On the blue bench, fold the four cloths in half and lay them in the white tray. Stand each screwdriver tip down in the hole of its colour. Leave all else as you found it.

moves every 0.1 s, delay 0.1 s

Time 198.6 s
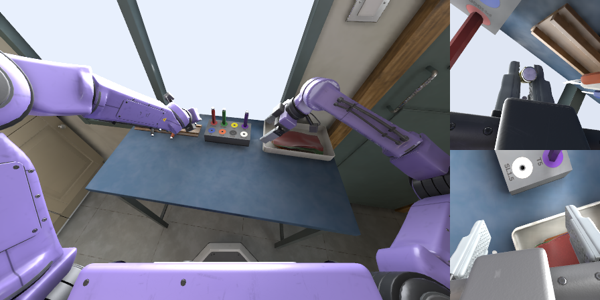C552 R539607355456587523531491595093e619575281 L467612378510565576409537480015e436520280 E500552

L508492496496487485500
L509492496496486485500e515494492
L510493496496486485500e515495492
L511493496496486485500e516495492
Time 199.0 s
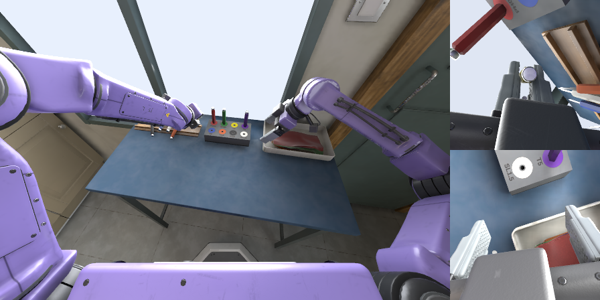C552 R539607355456587523531491595093e619575281 L470609377510566574422552464015e439518278 E500552

L511493496496487485500e515495492
L510493496496487485500e514495492
L510493496496487485500e506497495
L510494496496486485500e496498498
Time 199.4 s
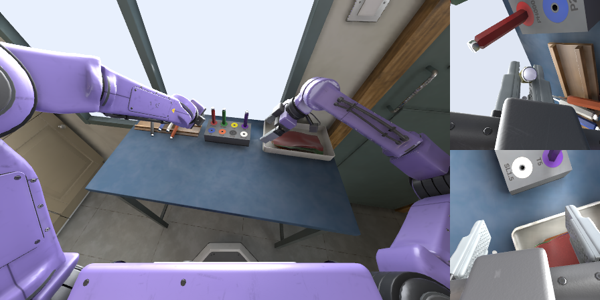C552 R539607355456587523531491595093e619575281 L474606375510568573440563450015e444516275 E500552

L510495496496486485500e493499500
L509494496496486485500e494499499
L509494496496486485500e498499498
L510493497497486486500e499499498
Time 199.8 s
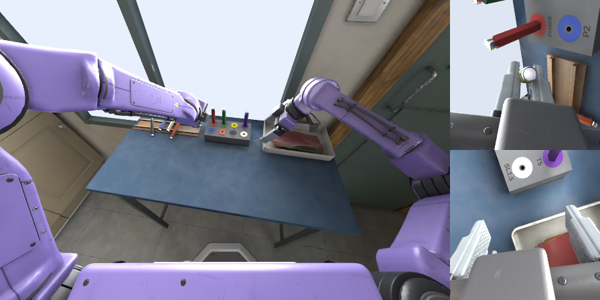C552 R539607355456587523531491595093e619575281 L477605374510569571463569438015e444515274 E500552

L510493497497485486500
L510493498497485487500
L511494497496485486500
L511494497496485486500
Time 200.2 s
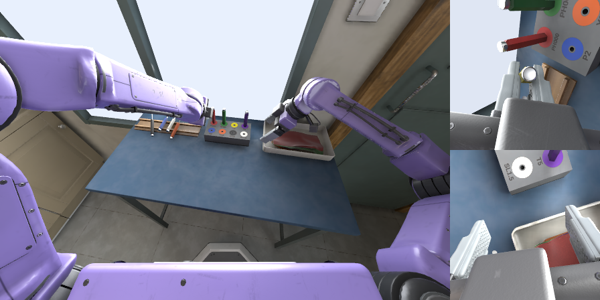C552 R539607355456587523531491595093e619575281 L481602373510570571487571431015e444515274 E500552

L512494498496485486500
L512493498496485487500
L512494499496485487500
L512494498496485486500
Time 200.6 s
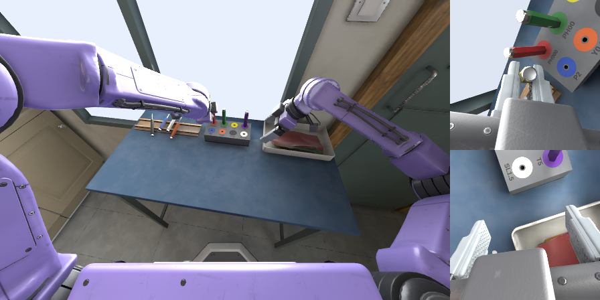C552 R539607355456587523531491595093e619575281 L485600372509572569512568428015e445515273 E500552

L513494499497485486500
L513494499497485486500
L513495499497485487500
L513495499496485486500
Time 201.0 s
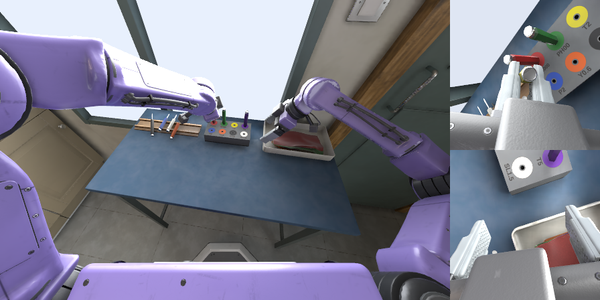C552 R539607355456587523531491595093e619575281 L489598372508573567537561429015e447515273 E500552

L513496499496485486500
L513496500496485486500
L514497500497486486500
L514497501497485486500
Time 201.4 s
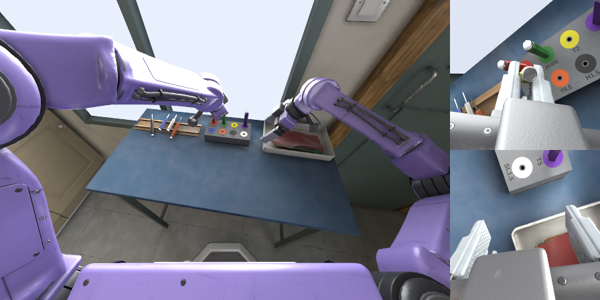C552 R539607355456587523531491595093e619575281 L494596372509575566559549436015e450515273 E500552

L513498500496485487500
L513499501496485487500
L514499502496485487500
L515500504497485487500
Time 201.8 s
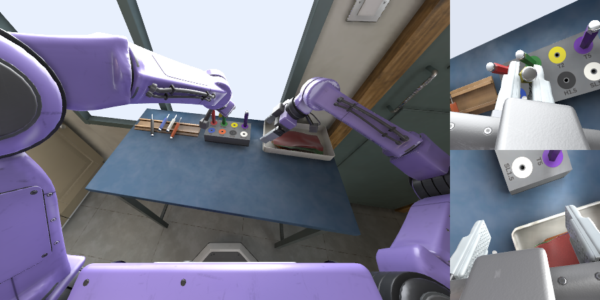C552 R539607355456587523531491595093e619575281 L499596372509576564577535447015e454516273 E500552

L517501506497485487500
L519502509497484487500
L519502511496484487500e512513512
L518502511496484487500e508514514
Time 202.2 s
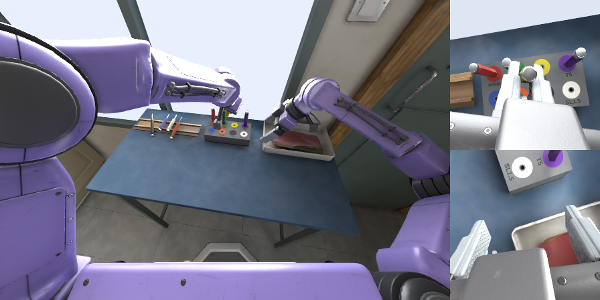C552 R539607355456587523531491595093e619575281 L505596374509577563590520462015e459519275 E500552

L515503510496485487500e503512514
L510504507497485488500e501510512
L506506504498490492500e499507509
L502507501e498505506
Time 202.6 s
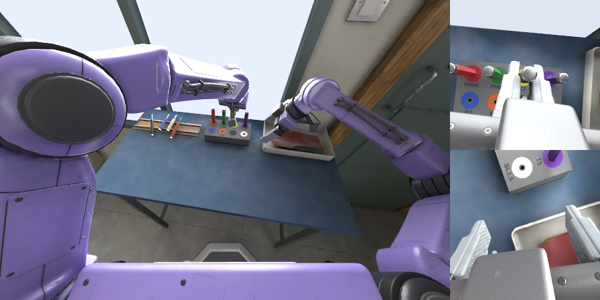C552 R539607355456587523531491595093e619575281 L510597378510579561598504480015e461523280 E500552

L500508500500499499500e499503504
L500507500
L500505500
hold
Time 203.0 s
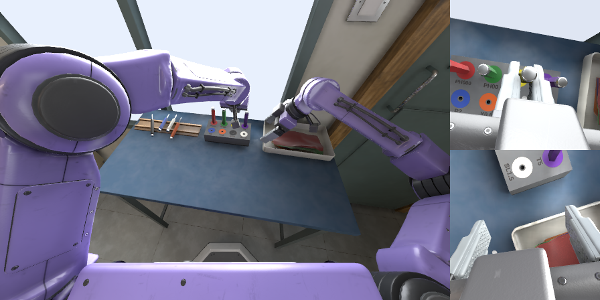C552 R539607355456587523531491595093e619575281 L511600378510579561599500484015e460525281 E500552

hold
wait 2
L500501500
L500503500
L500504500
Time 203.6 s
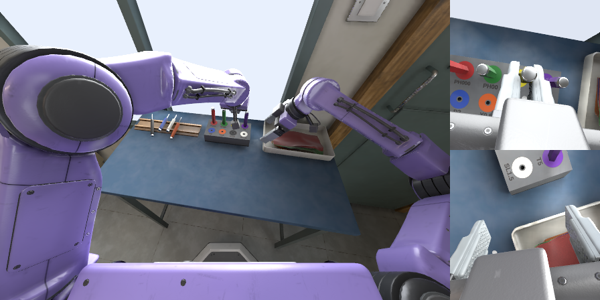C552 R539607355456587523531491595093e619575281 L511601378510579561599500484015e461525282 E500552

L500505500
L500505500
L500505500
L500504500
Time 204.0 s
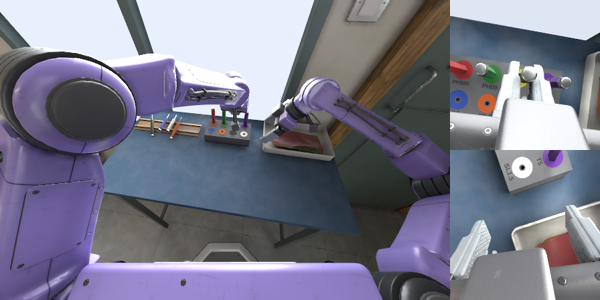C552 R539607355456587523531491595093e619575281 L511602378509579561599500484015e461525282 E500552

L500504499
L500505499e498502503
L499507499e497503504
L499508500e497503505
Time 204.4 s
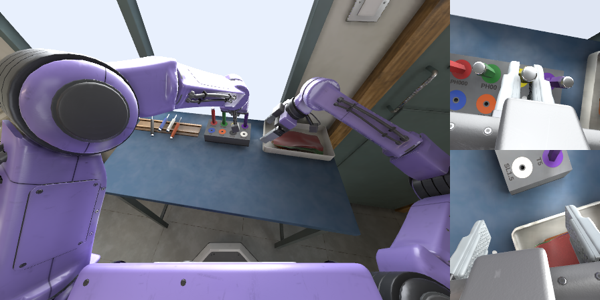C552 R539607355456587523531491595093e619575281 L511604378510579561599500484015e462526282 E500552

L499510500e500503504
L500510500e501504504
L500511500e502504503
L500511500e500504504
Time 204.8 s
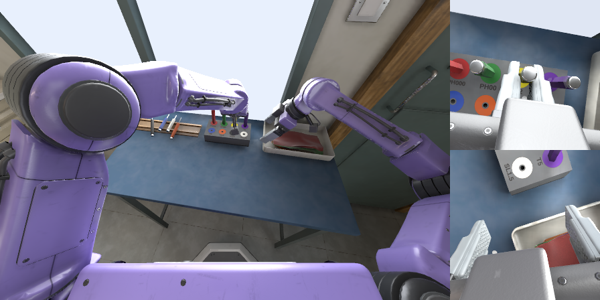C552 R539607355456587523531491595093e619575281 L511608378510579561599500484015e461527284 E500552

L500509500e499504504
L500507499e498504504
L500504499e498502502
hold
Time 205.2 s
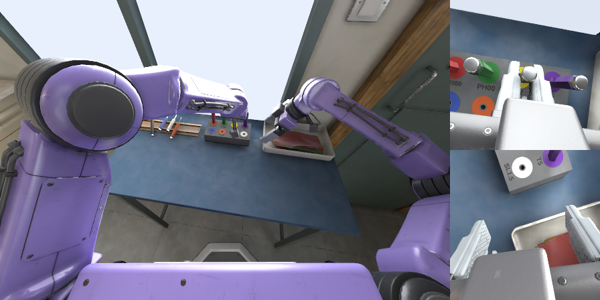C552 R539607355456587523531491595093e619575281 L511611378510579561599500484015e461528285 E500552

hold
hold
L500500500500500500511
hold
hold
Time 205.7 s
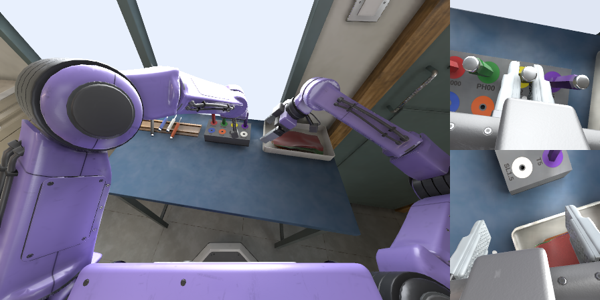C552 R539607355456587523531491595093e619575281 L511611378510579561599500484024e461529285 E500552

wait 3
L499498498
L499497495
L498493490
L498489485
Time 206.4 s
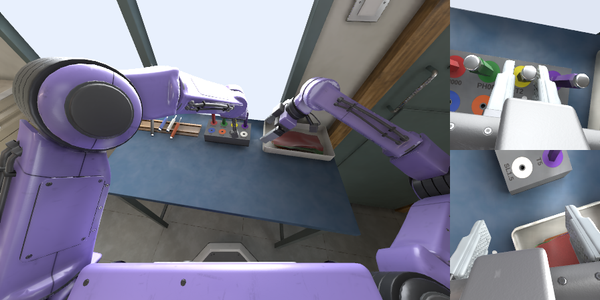C552 R539607355456587523531491595093e619575281 L511611378510579561599500484026e461528285 E500552

L496482478
L496478473
L494480472500502503500
L492486475501506506500
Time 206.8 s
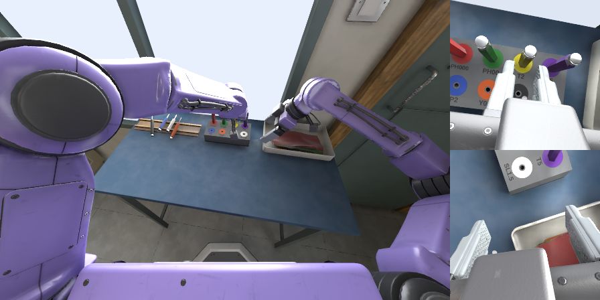C552 R539607355456587523531491595093e619575281 L510605371510579561599500484026e460522279 E500552

L487493481502510510500
L482498486503513512500e488489489
L475500491503514514500
L471501494503515514500
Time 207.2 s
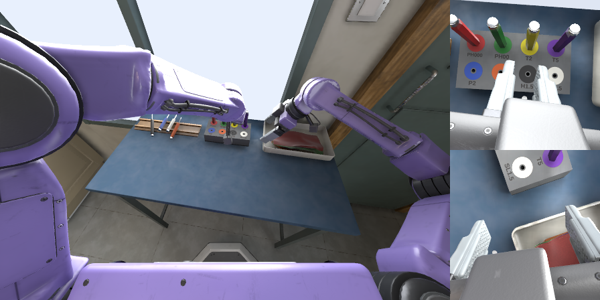C552 R539607355456587523531491595093e619575281 L506602363508578562596510474026e457516272 E500552

L467502497504515514500
L466503499504515514500
L464503500504514514500
L464503501503514515500e483495496
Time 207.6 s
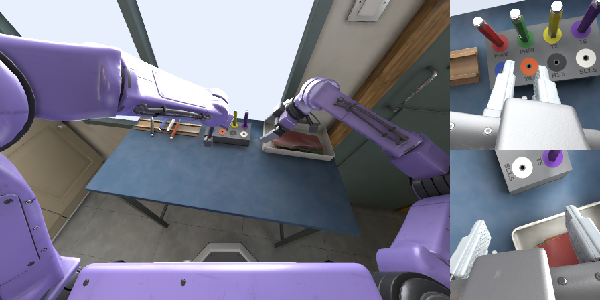C552 R539607355456587523531491595093e619575281 L495602362507576564587528458026e451513269 E500552

L465502501503514515500e483496497
L468503502503515515500e485497497
L471503501503514515500e488497497
L473503501503514515500
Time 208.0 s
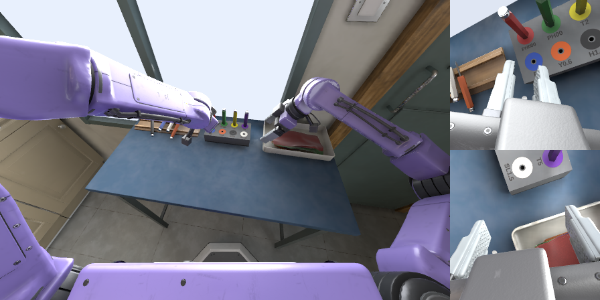C552 R539607355456587523531491595093e619575281 L483603362505575566571544445026e446512268 E500552

L474502500502513515500
L474503501502513516500
L475503500502513516500
L476504500502513516500
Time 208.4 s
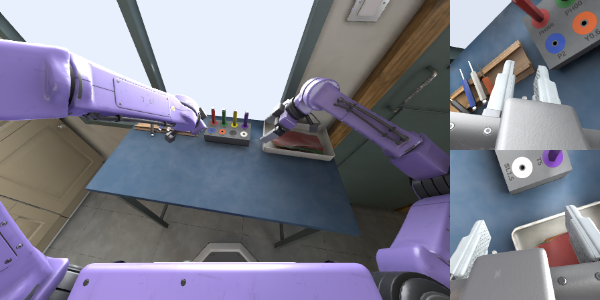C552 R539607355456587523531491595093e619575281 L473604362502574568551557436026e442511267 E500552

L476503500502513516500
L476504500502513516500e493500499
L476504501502513516500
L477504501501513516500
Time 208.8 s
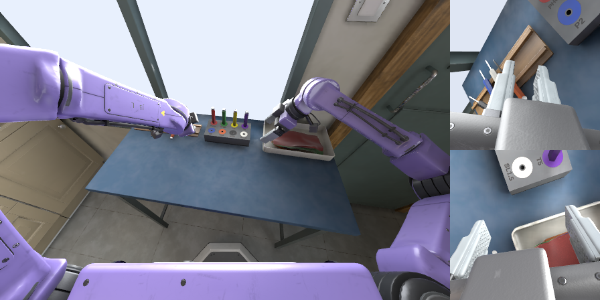C552 R539607355456587523531491595093e619575281 L464605362499572569528567431026e440510266 E500552

L477504501501513516500
L478504501502513516500
L477504501502513516500
L478504502502513516500
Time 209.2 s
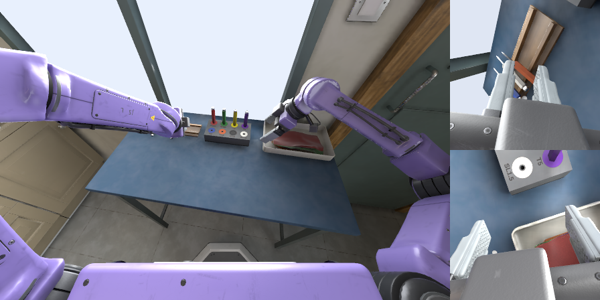C552 R539607355456587523531491595093e619575281 L456607363497571571503571429026e437510266 E500552

L478504503502513516500
L479505502502513516500
L478505502502513516500
L478505503502513516500
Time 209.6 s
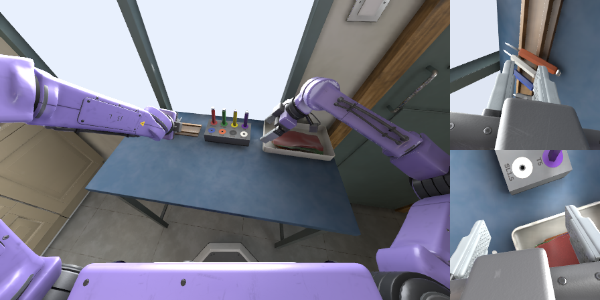C552 R539607355456587523531491595093e619575281 L449608363495568573477570433026e432511267 E500552

L479505504502513516500
L479505504502513516500
L480505505502513516500
L479505505502513516500
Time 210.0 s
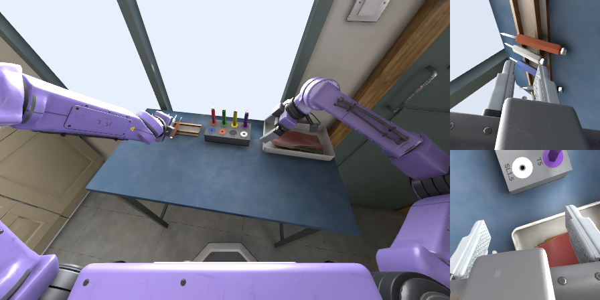C552 R539607355456587523531491595093e619575281 L441610364494565575453565440026e426513268 E500552

L479506506501513516500
L479506506501512517500
L480506506501512517500
L480506506500511518500
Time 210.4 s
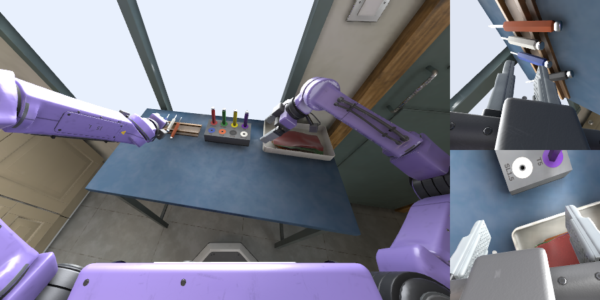C552 R539607355456587523531491595093e619575281 L434612366493563577432554450026e422515270 E500552

L480506507500511518500
L480507507500511518500e490507507
L480507508500511517500e482510507
L480508508500511517500e480511506
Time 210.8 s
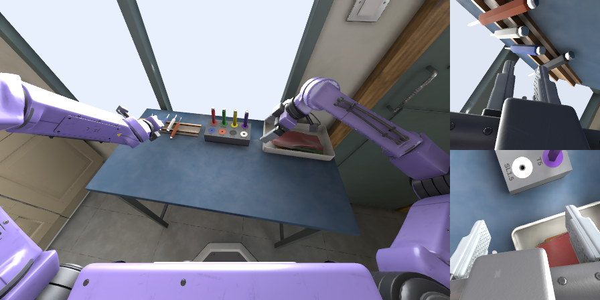C552 R539607355456587523531491595093e619575281 L426615369490561579416537461026e420517272 E500552

L480508508500511517500e482512506
L481508508501511518500e483512506
L482507508501510517500e483512505
L484507507500509515500e483512504
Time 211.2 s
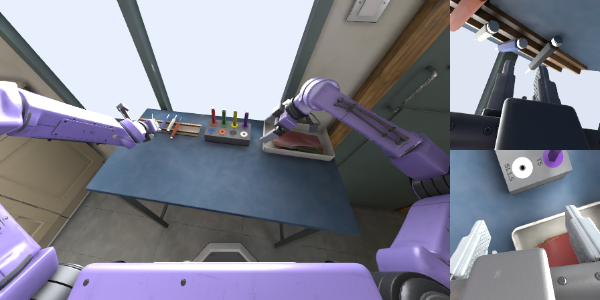C552 R539607355456587523531491595093e619575281 L419618372488559580405517473026e414521275 E500552

L487505506500508512500
L490504504500506508500
L494502503500503505500
L498501501500501502500
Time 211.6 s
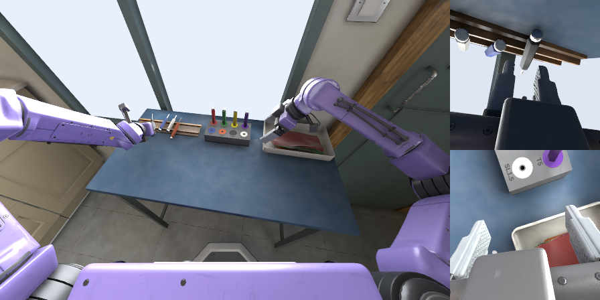C552 R539607355456587523531491595093e619575281 L414620374487557581401502483026e409525276 E500552

hold
hold
hold
L500502501500500500497e492505500
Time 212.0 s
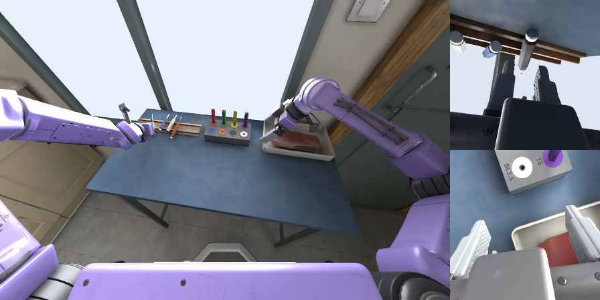C552 R539607355456587523531491595093e619575281 L414620374487557581401500484026e409525276 E500552

L500505501
L499508502501500500500
L499510503
L499510503502500500500
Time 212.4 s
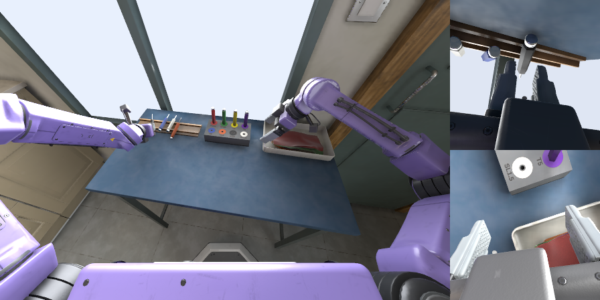C552 R539607355456587523531491595093e619575281 L414622375487556582401500484023e406527277 E500552

L499510503
L499509502
L500509502
L500508501
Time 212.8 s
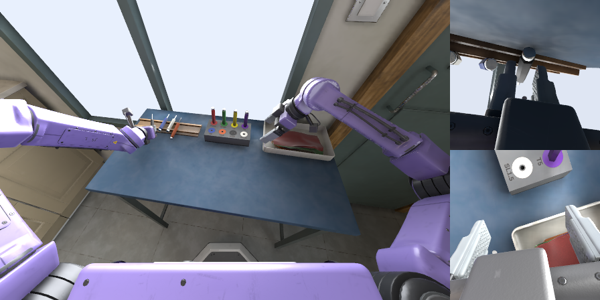C552 R539607355456587523531491595093e619575281 L413626376487555582401500484023e404531279 E500552

L500507501
L500506500
hold
L500502500
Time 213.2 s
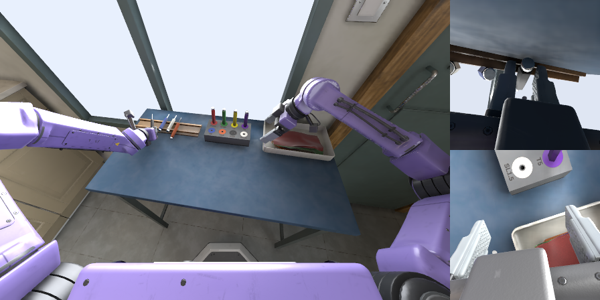C552 R539607355456587523531491595093e619575281 L413628376487555582401500484023e403533280 E500552

hold
hold
L500501501500500500477
hold
hold
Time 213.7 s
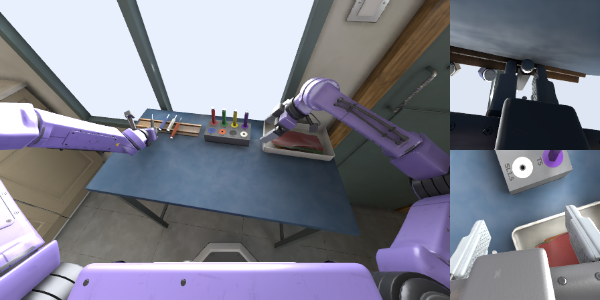C552 R539607355456587523531491595093e619575282 L413628376487555582401500484015e403533280 E500552

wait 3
L500495500500499499500
L500490500500499497500
L500482500501498496500
L500478500501497494500e495491487
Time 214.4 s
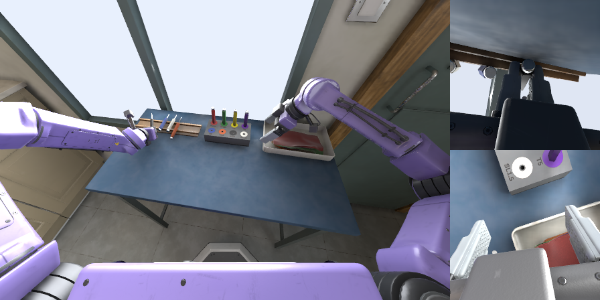C552 R539607355456587523531491595093e619575281 L414627376487555582401501483014e403532279 E500552

L501478500501494491500e490494485
L502480500501493487500
L504483499501491484500
L506484498501491483500
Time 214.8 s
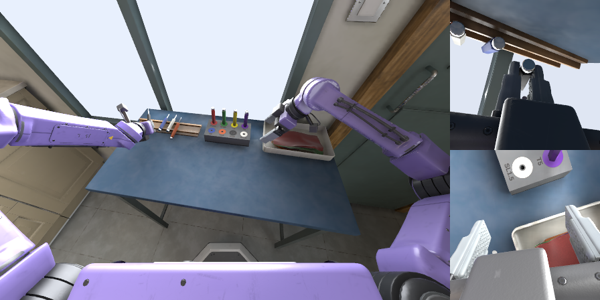C552 R539607355456587523531491595093e619575281 L414619376488556582403512478014e400530275 E500552

L510485496501490483500
L512486496501490483500
L514487495501490482500
L515488495501490482500
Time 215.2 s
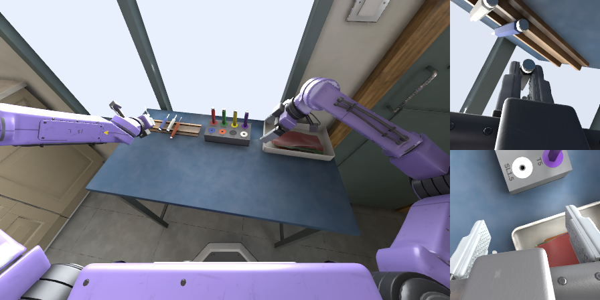C552 R539607355456587523531491595093e619575281 L417614375490557582411532467014e399528271 E500552

L517488494501490482500
L519489493501490482500
L521489493501490482500
L521490493501490483500
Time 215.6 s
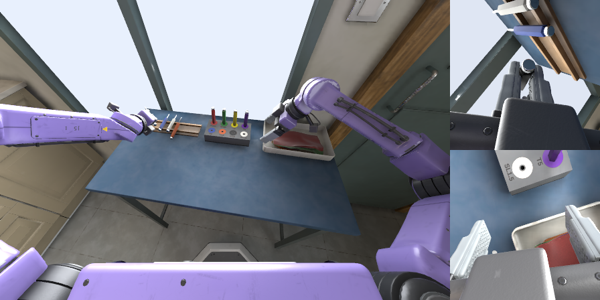C552 R539607355456587523531491595093e619575281 L423610373493557582425551457014e397527268 E500552

L522491492501490483500
L522491492501490483500
L523491492501490482500
L523491493501490482500
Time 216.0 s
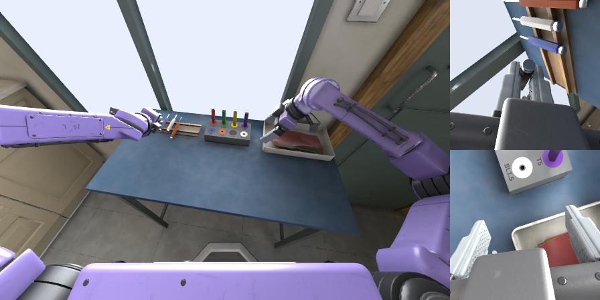C552 R539607355456587523531491595093e619575281 L430607370494558582444566450014e396527267 E500552

L522492493501490482500
L522493493501490482500
L522493493501490482500
L521492494501490482500
